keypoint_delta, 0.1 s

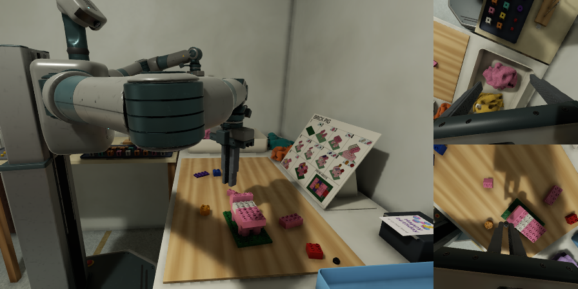R 42 298 640, 0 100 0, 71 1 -70, 15. L -126 137 1429, 0 100 0, -59 1 81, 128. Base. Camera 429, 0 28 96, 100 -2 0

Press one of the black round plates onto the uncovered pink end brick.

R519502431508500486491499510 L500500500 B500500500
